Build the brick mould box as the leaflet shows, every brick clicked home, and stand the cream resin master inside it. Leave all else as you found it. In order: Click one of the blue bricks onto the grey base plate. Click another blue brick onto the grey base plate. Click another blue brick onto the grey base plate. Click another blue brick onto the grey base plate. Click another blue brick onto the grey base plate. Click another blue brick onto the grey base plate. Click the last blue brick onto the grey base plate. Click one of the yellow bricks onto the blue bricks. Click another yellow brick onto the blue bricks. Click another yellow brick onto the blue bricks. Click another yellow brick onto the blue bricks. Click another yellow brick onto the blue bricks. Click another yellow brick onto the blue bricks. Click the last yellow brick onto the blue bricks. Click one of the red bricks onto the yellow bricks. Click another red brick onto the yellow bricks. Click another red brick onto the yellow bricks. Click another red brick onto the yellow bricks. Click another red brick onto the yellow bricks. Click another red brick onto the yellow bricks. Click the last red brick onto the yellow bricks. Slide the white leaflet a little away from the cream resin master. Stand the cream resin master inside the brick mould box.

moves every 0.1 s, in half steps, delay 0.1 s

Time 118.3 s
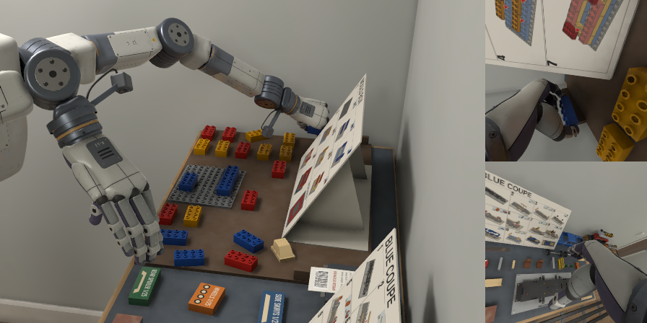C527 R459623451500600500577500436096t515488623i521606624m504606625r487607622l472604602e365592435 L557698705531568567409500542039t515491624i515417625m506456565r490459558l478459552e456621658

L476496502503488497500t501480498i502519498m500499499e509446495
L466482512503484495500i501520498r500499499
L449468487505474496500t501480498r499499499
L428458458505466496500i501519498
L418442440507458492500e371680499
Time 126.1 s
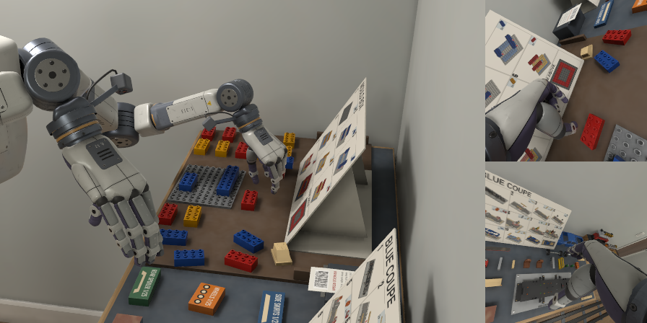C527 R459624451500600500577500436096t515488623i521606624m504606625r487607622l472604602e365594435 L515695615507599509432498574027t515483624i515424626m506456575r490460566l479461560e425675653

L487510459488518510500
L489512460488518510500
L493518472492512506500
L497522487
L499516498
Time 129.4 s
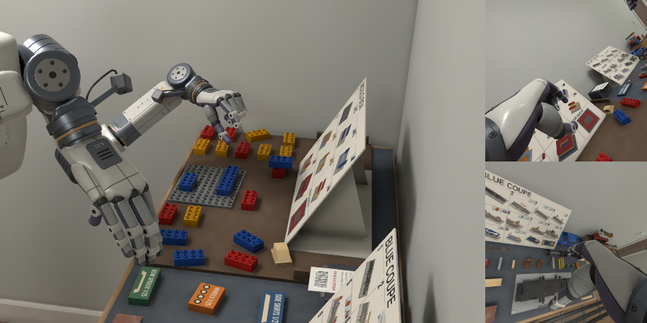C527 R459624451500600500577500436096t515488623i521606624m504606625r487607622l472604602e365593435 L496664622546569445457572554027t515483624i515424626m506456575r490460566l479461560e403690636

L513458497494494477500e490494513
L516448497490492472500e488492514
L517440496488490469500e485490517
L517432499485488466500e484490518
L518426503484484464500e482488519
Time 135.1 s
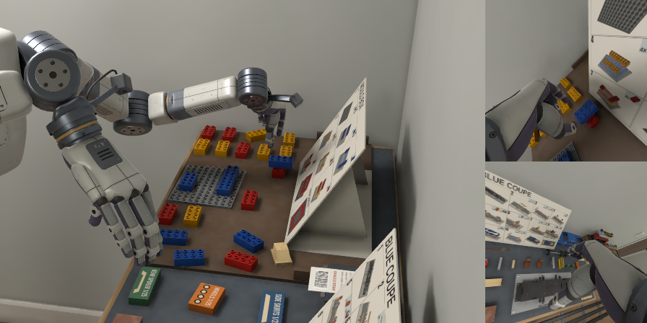C527 R459624451500600500577500436096t515488623i521606624m504606625r487607622l472604602e364591435 L523685661505599511462512408027t515483624i515424626m506456575r490460566l479461560e433666653

L524526511484472505500
L523524510485474504500
L516520507490480503500
L509522505494488502500
L503522503
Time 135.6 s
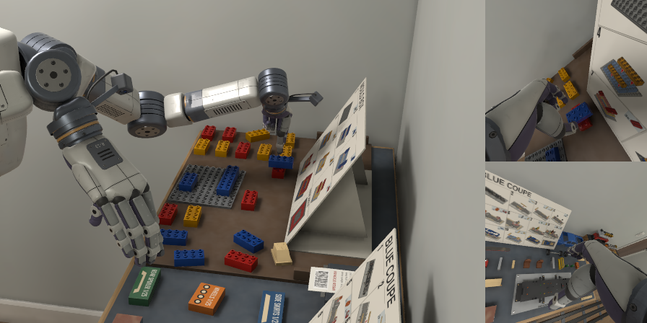C527 R459624451500600500577500436096t515488623i521606624m504606625r487607622l472604602e364591435 L528691663500600500482500402027t515483624i515424626m506456575r490460566l479461560e443665648

L500516500
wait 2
L500500500
hold
L498508501
L498520501502498499500
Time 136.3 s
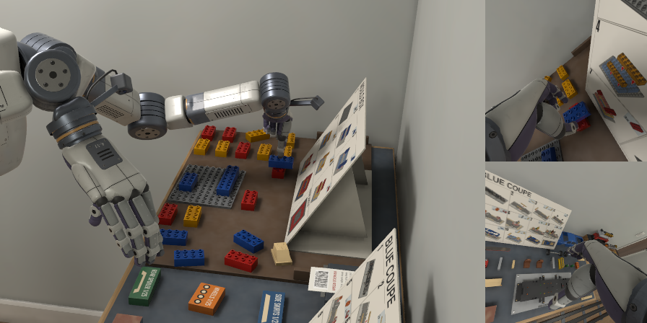C527 R459624451500600500577500436096t515488623i521606624m504606625r487607622l472604602e364591435 L528694664500600500483500401027t515483624i515424626m506456575r490460566l479461560e443666647

L500530503
L501532502
L500528500t500494500i500506500
L500518500
L500508500t500494500i500506500
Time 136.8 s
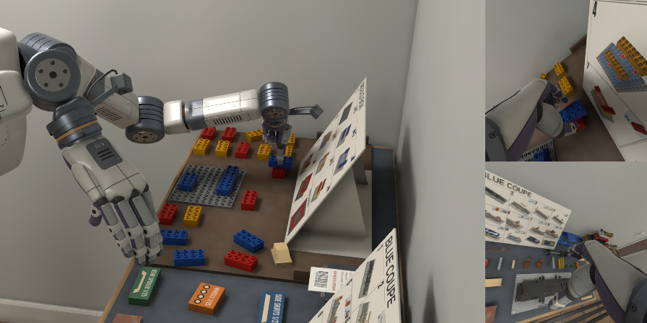C527 R459624451500600500577500436096t515488623i521606624m504606625r487607622l472604602e364591435 L528700664500600500484500401026t515482624i515425626m506456575r490460566l479461560e442668645

L500502500t500495500i500505500
Lt500496500
Lt500497499i500505499
Lt501487497i502515496m500500498r500500498l500499498
Lt502478493i503524492m500500497r500500497l500500497
Lt502478493m500500497l501500497
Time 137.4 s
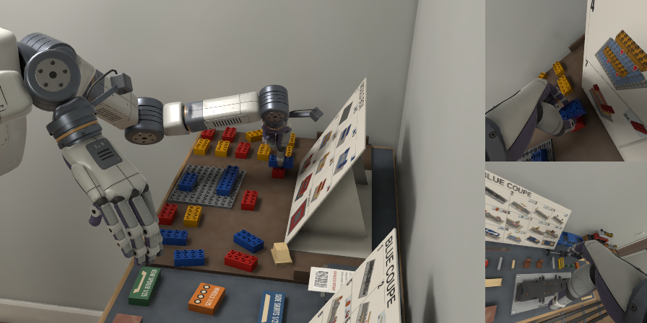C527 R459624451500600500577500436096t515488623i521606624m504606625r487607622l472604602e364591435 L528701664500600500484500401015t515475624i516433625m506456574r490460565l479461559e442668645

Lt502478494m500500497r500500497l501500497
L500492500t501480495i503520494m500500497r500500497
L500478500t501482495i503518494m500500497l500500498
L494472499500504500500t501484496i503515496m500500497r500500497l500500498
L483480498500512500500t501488497i502513497m500500497l500500498e478498520
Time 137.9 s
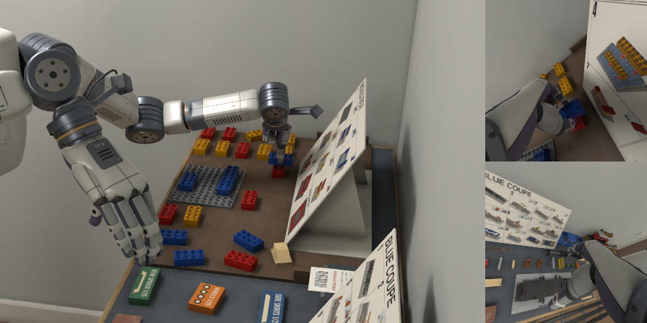C527 R459624451500600500577500436096t515488623i521606624m504606625r487607622l472604602e364591435 L528698664500600500484500401014t515475624i515434625m507456569r490460561l479461555e442668645

L470490498500522500500t501490497i502511497m500500497r500500497l500499498e457504527
L462492497500532500500t500491498i501510497m500500497l500499498
L458490498499536498500t500492499i501509498m500500497r500499498
L455490498500538500500t501489498i501510498l500499499
L453490496500538500500t501483496i502515496m500499498
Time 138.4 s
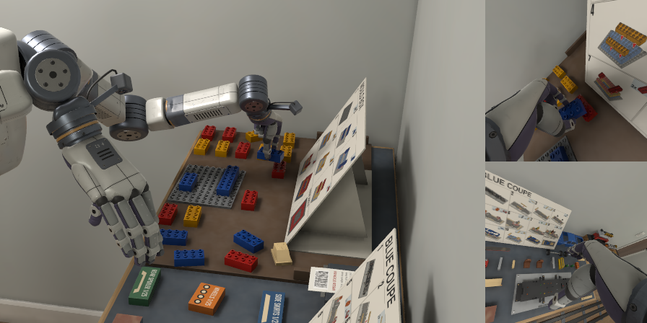C527 R459624451500600500577500436096t515488623i521606624m504606625r487607622l472604602e364591435 L520695663501600500461500408016t515476624i515434625m507456564r491460558l479460552e431669651

L453492496500538500500t501485496i502514496r499499499l500499499
L453494496500538500500t501488497i502512497l500499499
L453496496500538500500t501491498i501510497r499499499
L453496496498538501500t501492499i501508498r500498499e432498521
L453496496498538501500t501493498e433494518
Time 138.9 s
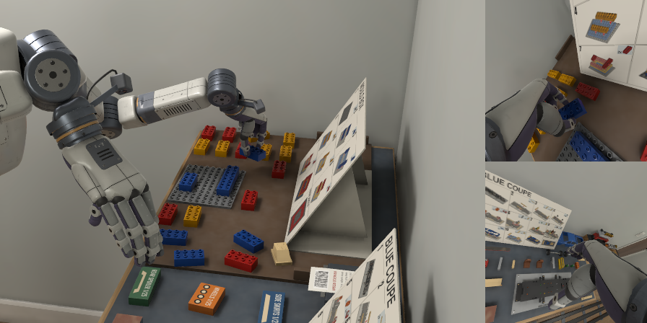C527 R459624451500600500577500436096t515488623i521606624m504606625r487607622l472604602e364591435 L508694662501600500432501426016t515475624i515433625m507455563r490458556l478458551e414671656

L453498496500538500500t501491498r500499500e433492515
L453498496500538500500
L453500496500538500500t501489498i501510498
L455500498500538500500t501486497i502513497
L455502498500538500500
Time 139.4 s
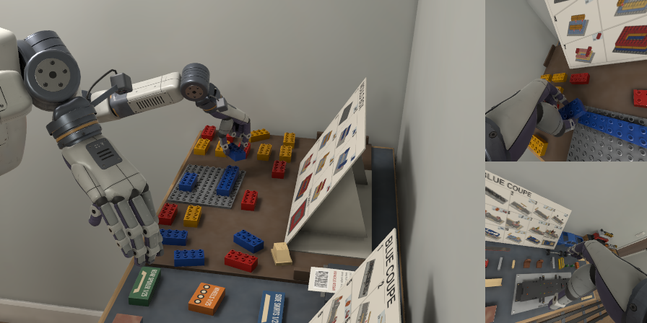C527 R459624451500600500577500436096t515488623i521606624m504606625r487607622l472604602e364591435 L496693661500600500412500453016t515475624i515433626m507455563r490457556l478458551e397669659

L453502496498538501500t501488497
L453504496498538501500t500490498i501511497
L453504496499538498500t501491498i501510497
L455506498499538498500t501492499i501509498e450498489
L453506496500538500500i501508498m500500501l500500501e458512477
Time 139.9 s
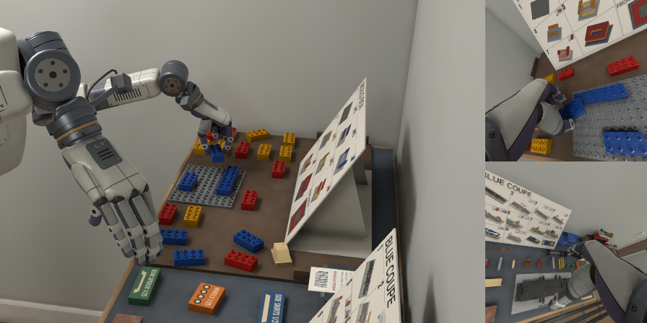C527 R459624451500600500577500436096t515488623i521606624m504606625r487607622l472604602e364591435 L484694660501600500401501485016t515475624i515433625m507455563r490457556l478458551e381665660

L456506497500536500500i501509498e468520472
L459506497500536500500e470510478
L463508499500532500500t500493498i501507498
L470508498498524501500t500494499i501506499m500500501r500500501l501501501
L479512499498516501500t500495499i501505499m500501502r500501502l501501502
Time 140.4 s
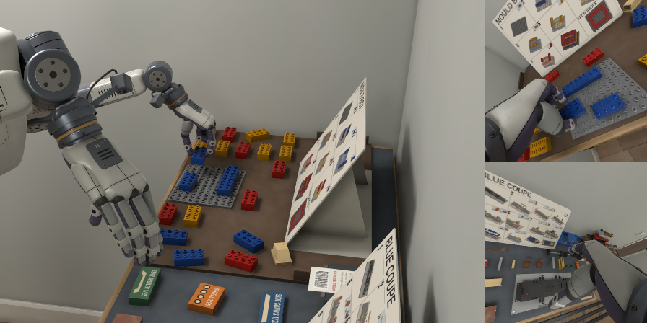C527 R459624451500600500577500436096t515488623i521606624m504606625r487607622l472604602e364591435 L474695659501600500401501515016t515476625i515433625m507455564r490457556l478458552e372667655

L492518499t500492499i501507499m500501503r500501502
L497518500t500491498i501509498m500500501
L502512499m500499499r500500499l500500499
L500504500t501493498i501508498
L500500500t501495499i501506499m500500501r500500499l501500500
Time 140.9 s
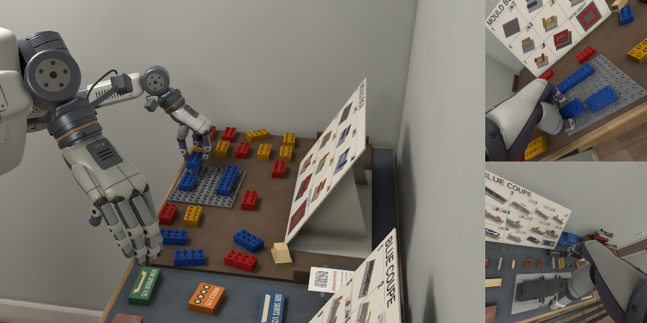C527 R459624451500600500577500436096t515488623i521606624m504606625r487607622l472604602e364591435 L472699658500600499402500520016t515475624i515433626m507455565r490458558l478459553e370667654

Lr500500501
L500500500t500491498i501509498
L497506500m500500499
L497512500500502500500r500499499l500500499
L496518498t501492499i501508498
L497522497
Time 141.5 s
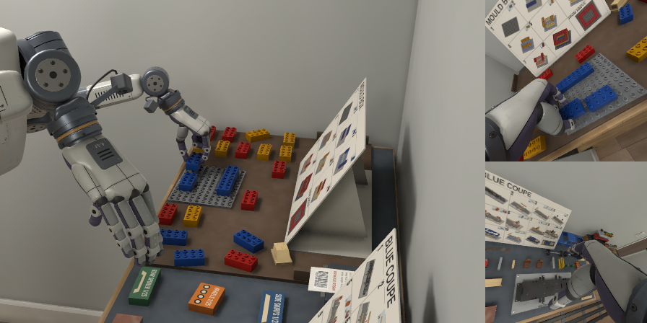C527 R459624451500600500577500436096t515488623i521606624m504606625r487607622l472604602e364591435 L471700658500600499402500520016t514475624i515433626m507456565r490458559l479459553e369667654

L498524494t501493499
L499520493i501507499
L508512494t501494499i501506499m500500501r500501501l500500501
L513506494t500495499i501505499m500500502
L505506496i500504499m500500503r500501502l500500502
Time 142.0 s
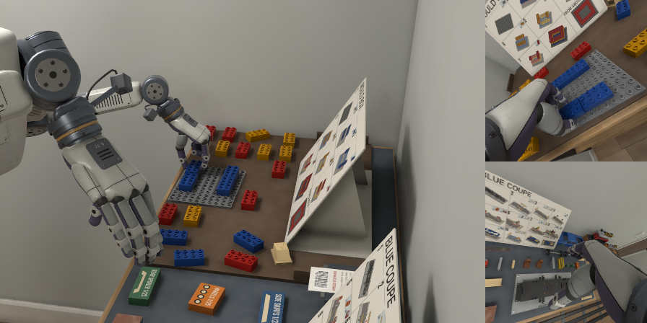C527 R459624451500600500577500436096t515488623i521606624m504606625r487607622l472604602e364591435 L471704657500600499402500521016t515476625i515433626m507456565r490457558l478459552e369669652

L494506499t501490498i501505499m500500503r500501503l501501503
L493508501t502479495i502515496l501501502
L498512501t504469489i505529489m499500500r499500500l501500500
L501524502t504463485i506536483m500500498r500499498l500499498
L501532502i506536483m500500497
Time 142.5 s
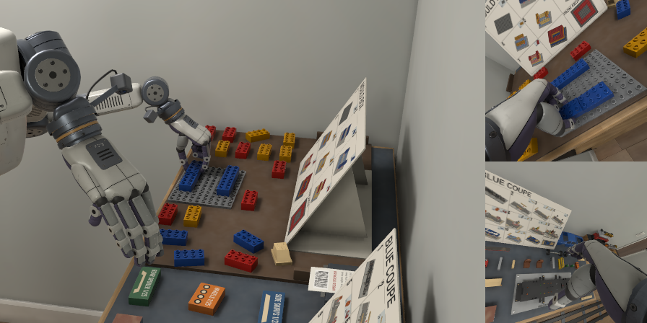C527 R459624451500600500577500436096t515488623i521606624m504606625r487607622l472604602e364591435 L471705657501600499402501521014t515474624i515433626m507456568r490459561l479460555e369669652

L500532500500500503500m500500497r500499497l500499498
L500530500m500500497l500499498
Lm500499498r499499497
hold
hold
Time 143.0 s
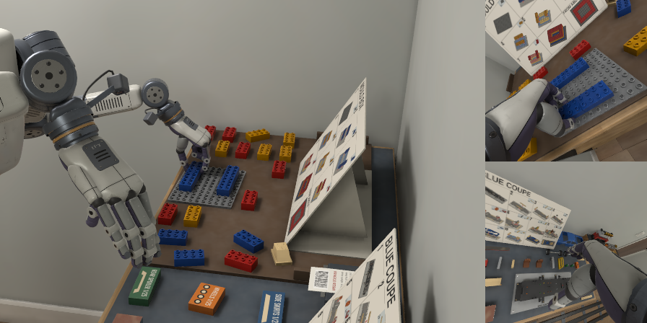C527 R458624450500600500577500436096t515488623i521606624m504606625r487607622l472604602e364591435 L472706657501600500402501521014t514474624i516434625m507455563r490457557l478458552e369669651

L500520503t502481495i503519494
L501512502t500501500i500501500m500501500r500500501
L501506502t500502500i500498500
L498496501t500504500i500496500
L497474500t500508500i500490500m500500503r500500502l500501501
L496456501t500508500i500490500m500500506r500500503l501502505
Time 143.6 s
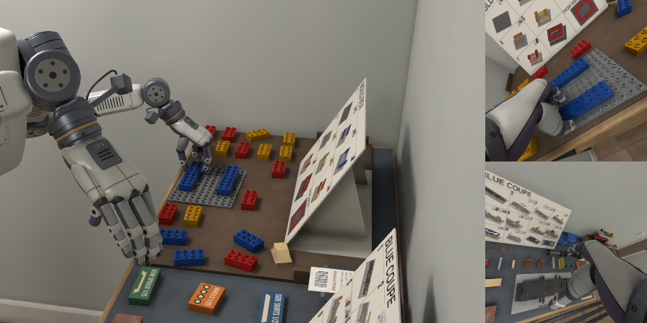C527 R459624451500600500577500436096t515488623i521606624m504606625r487607622l472604602e364591435 L472706657500600499402500521018t515477624i515432625m507456563r490457557l478458552e369669652

L474462506502500499500t500505500i499493500m500501507r500502505l500501504
L453482509503500500500t500501500i499498500m500501507r500501504l500501502
L461502508i500501500m500500505l501501503
L483514504i500501500r500500502
L498524501r500500502l501501503
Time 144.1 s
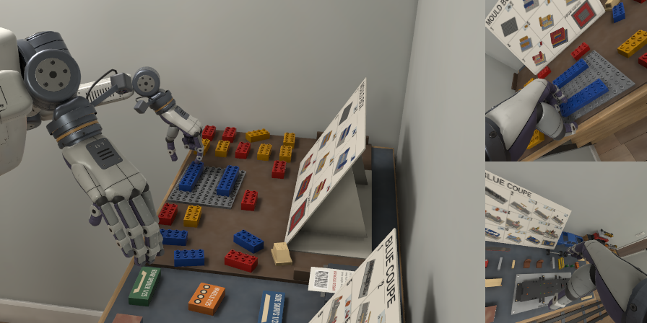C527 R459624451500600500577500436096t515488623i521606624m504606625r487607622l472604602e364591435 L465700658500600501402500521028t515483624i515423625m507457572r490459562l478460556e363665652

L503526500m500500501r500500502
L500528500l500500502
L498536501r500501501
L497536503500500503500i500497501r500501501
hold
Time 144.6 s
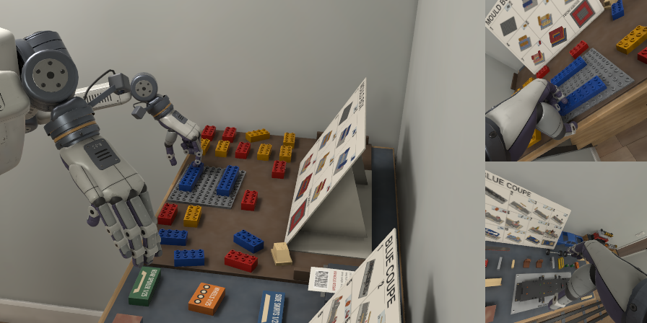C527 R458624450500600500577500436096t515488623i521606624m504606625r487607622l472604602e364591435 L465703658503600501402502521027t515483624i514426624m507457574r490459565l479461559e362667650

Li501496502
L500534503i501495502
hold
L497522503i501493502
L497504503
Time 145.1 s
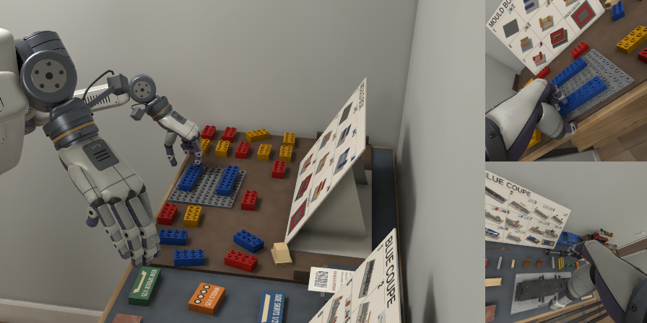C527 R458624450500600500577500436096t515488623i521606624m504606625r487607622l472604602e364591435 L465703658505600500402505521026t515483624i515427624m507457574r490460566l479461560e362667649

L501490502i501494502e507494512
L503480500e510494512
L503476485501506504500
L502478460501514502500i500500499
L506484434500524500500i499503499
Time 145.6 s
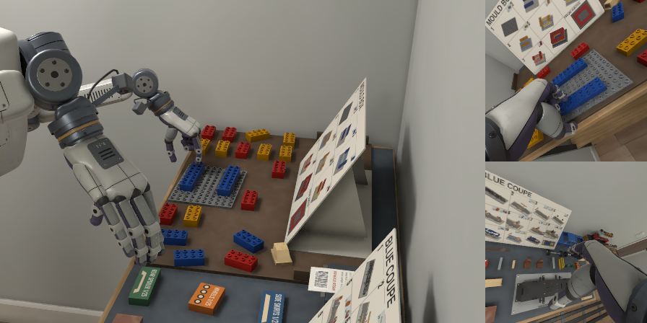C527 R460624451500600500577500436096t515488623i521606624m504606625r487607622l472604602e364591435 L465700658500600500402500522030t515483624i516420627m507457574r490460566l479461560e363666651

L510486413500532500500
L511488399501538502500i499503499e532518502
L512488393500540500500i500502500e543532493
L511488392498540501500e549528497
L509490393498540501500
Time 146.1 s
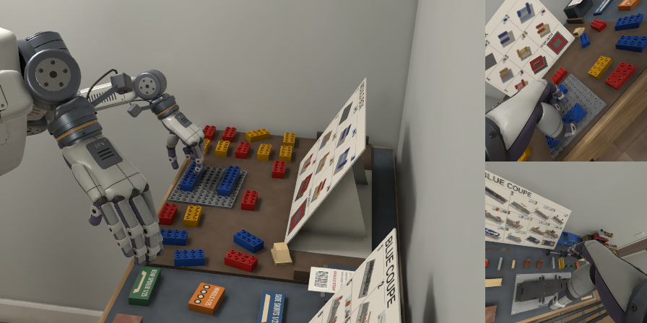C527 R459624451500600500577500436096t515488623i521606624m504606625r487607622l472604602e364591435 L467696636500600501412500548028t515483624i515424625m507457574r490460566l479461560e369669652

L511494392500542500500
L512496393500540500500
L512496393498540501500
L511498392497540500500
L511500392497540500500e592500513
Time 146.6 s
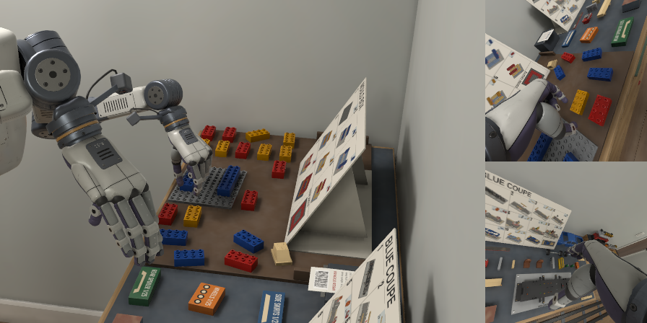C527 R459624451500600500577500436096t515488623i521606624m504606625r487607622l472604602e364591435 L470694609500600501434499576028t515483624i515424626m507457574r490460566l479461560e385671656

L511502392500540500500e600496510
L512504393500540500500e607496499
L512504390497542500500
L512506396497538500500
L509508403499536498500
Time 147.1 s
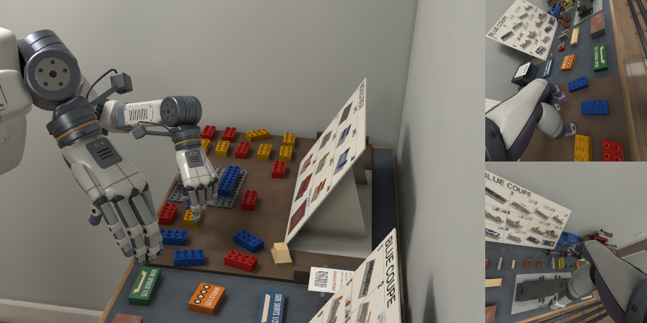C527 R459624451500600500577500436096t515488623i521606624m504606625r487607622l472604602e364591435 L474695581500600501466499594028t515483624i515424626m507457574r490460566l479461560e411671657

L508508414500532500500
L506506431498526501500
L505510452498518501500
L502520478
L501520494
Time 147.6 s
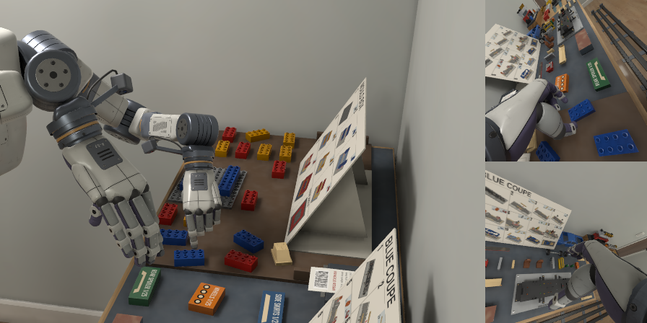C527 R459624451500600500577500436096t515488623i521606624m504606625r487607622l472604602e364591435 L476697561500600501491499600028t515483624i515424626m507457574r490460566l479461560e431671649

hold
hold
hold
hold
L498514501
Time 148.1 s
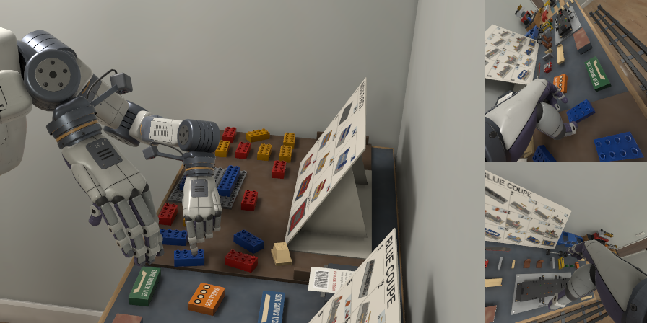C527 R459624451500600500577500436096t515488623i521606624m504606625r487607622l472604602e364591435 L476699561500600500491500600028t515483624i515424626m507457574r490460566l479461560e431671649

L497526500
L497534500
L500532500t500495501i500506500
L501522502t500490501
L500512500t500494500i500506500
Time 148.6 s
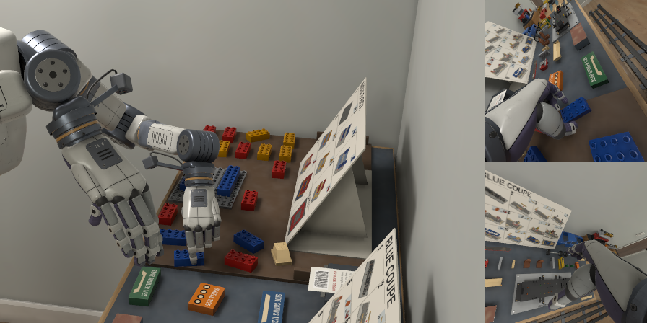C527 R459624451500600500577500436096t515488623i521606624m504606625r487607622l472604602e364591435 L476706561500600500491500600024t515481625i515427626m507457574r490460566l479461560e429673648

Lt500495500i500505500
Lt501496499i501506499
Lt501485496i502516496m500500498r500500498l500499498
Lt503475492i504524492m500500497r500500497l501500497
Lt502476492i503524492m500500497
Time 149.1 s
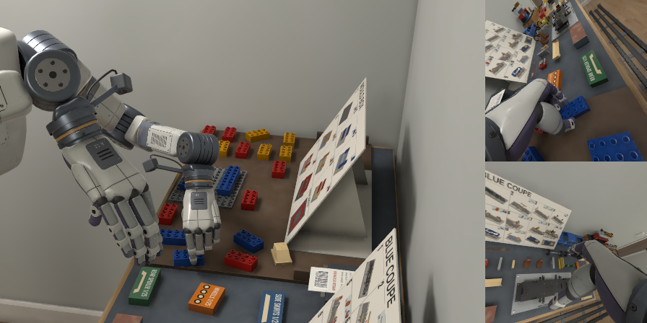C527 R459624451500600500577500436096t515488623i521606624m504606625r487607622l472604602e364591435 L476707561500600500491500600014t515474624i515432625m507456573r490460565l478461559e428673648

Lt502478493i503523492m500500497r500500497l501499497
Lt502480494i503521493m500500497r500500497l501499497
L500496500t501482495i503519494m500500497
L500468500t501484496i503517495m500500497r500499497l500500498e504500499
L501442504t501486497i502515496m500500497l500500498e515490506
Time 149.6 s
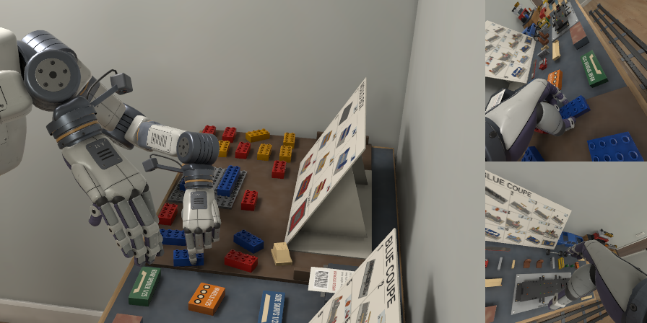C527 R459624451500600500577500436096t515488623i521606624m504606625r487607622l472604602e364591435 L476706561500600500491500600014t515473624i515432625m507456568r490460560l479460555e428673648

L500444526500502500500t501487497i502514497m500500497r500499497l500500498e506480521
L497462554500506500500t501488497i501513497m500500497l500499498e485476535
L495476581498510501500t501489497i501512497r500499498e461476544
L496482598498512501500t501491498i501510497m500499498l500499499e451476544
L497486608500514500500t500492498i501508498r500499499l500499499e443478541
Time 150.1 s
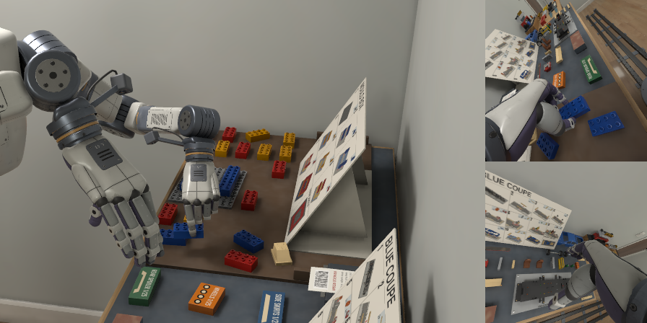C527 R459624451500600500577500436096t515488623i521606624m504606625r487607622l472604602e364591435 L475695573500600499496501600014t515474624i515432626m507456564r490458557l478459552e426669654

L495490609502514499500t500493498
L495494609503514500500t501490498i502510498
L496498611501514502500t501487497i502512497
L496502611501514502500t501484496i502515496
L496506611501514502500i502516496
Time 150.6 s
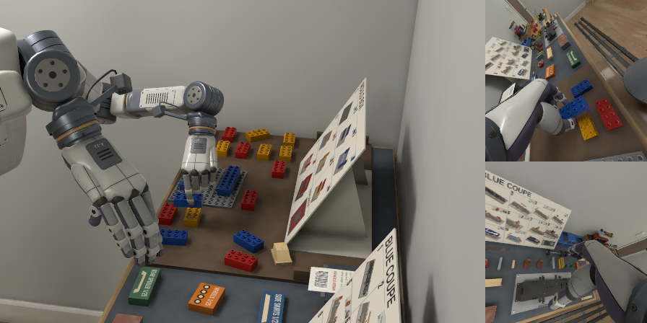C527 R459624451500600500577500436096t515488623i521606624m504606625r487607622l472604602e364591435 L473693600500600499508501600015t515474624i515432625m507455563r490458556l478458551e411664662

L497510605501514502500
L498512597500514500500t502485496i502515496
L497512579500510500500t502486497i502514496
L498512561503508500500t502488497i502512496r499499499
L499518534i501512497
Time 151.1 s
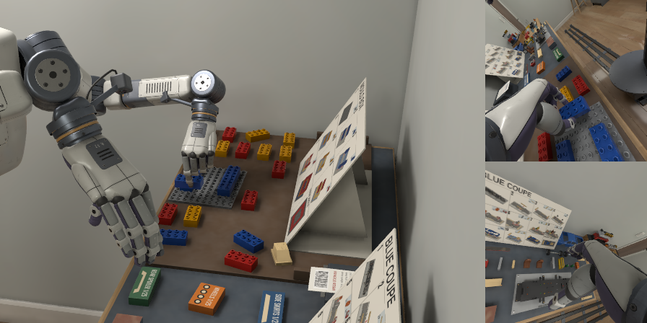C527 R459624451500600500577500436096t515488623i521606624m504606625r487607622l472604602e364591435 L472695624500600499519501598015t515474624i515433625m507455563r490458556l478458551e403661665

L500522513t501489497i501511497
L500516500t501485496i502514496
L502506499i502515496
Lt501484496
Lt501483495i502517495
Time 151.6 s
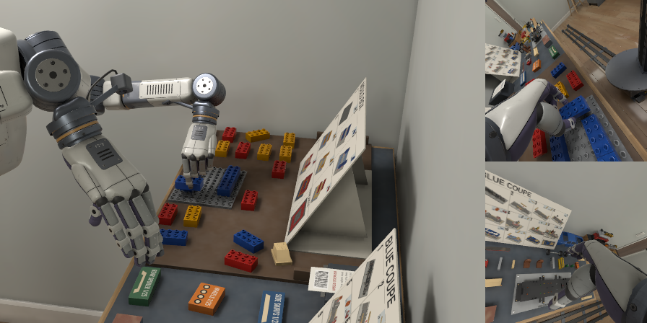C527 R459624451500600500577500436096t515488623i521606624m504606625r487607622l472604602e364591435 L472698627500600500520500598015t515474624i515433625m507455563r489457556l478458551e402661666

Lt501483496
L500504500t501484496i503516496
L498508501500504503500
L497516503501504504500
L500520503t501486497i502515496
L501522504t501487497i501513496
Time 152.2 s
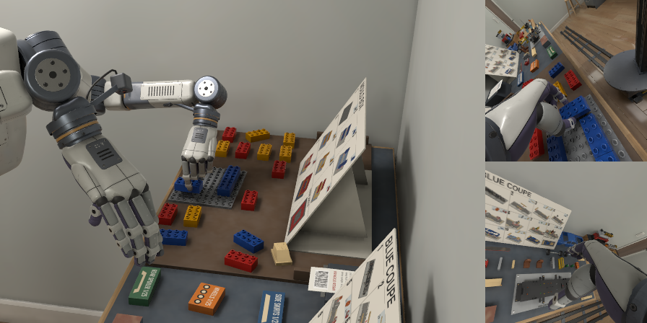C527 R459624451500600500577500436096t515488623i521606624m504606625r487607622l472604602e364591435 L471701627498600500522500598015t515474624i516433626m507455563r489457556l478458551e403661666

L502522506t501488497
L505518503t501489497i501511497
L513510500
L510504500t501487497i502512497
L498504501t500484496i502515496
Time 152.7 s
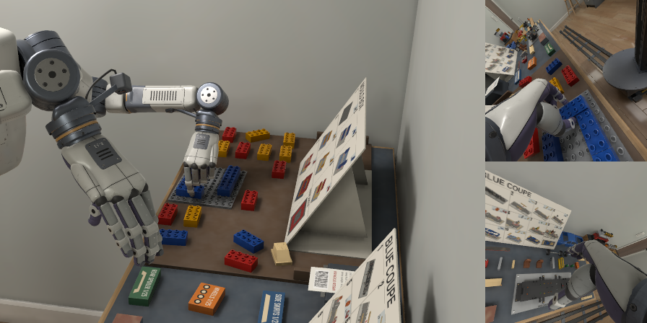C527 R459624451500600500577500436096t515488623i521606624m504606625r487607622l472604602e364591435 L473705628498600500522500598015t516474624i515433625m507455563r489457556l478458551e404661665

L494506502t501475492i504524492r500500501
L497508503t503465486i506533485
L500510500i507534485
L500512500i506534485
L500522500r500500499
